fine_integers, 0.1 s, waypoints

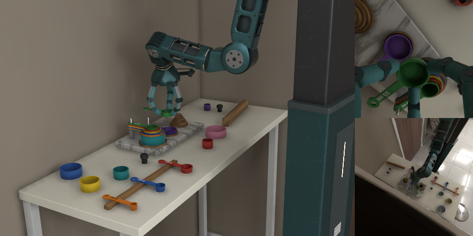R 427 16 118, -1 1 -100, -46 89 1, 43, tips 0 -31 152, 25 15 151, -25 14 152. Base. Camera -588 1151 590, 62 -72 -31, -77 -64 -3
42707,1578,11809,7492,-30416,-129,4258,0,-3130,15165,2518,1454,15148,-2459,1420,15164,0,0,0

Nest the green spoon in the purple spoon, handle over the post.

44455,-988,9702,7790,-30544,-60,2769,0,-2327,14927,1557,884,14814,-1510,807,14821,73,-1,9
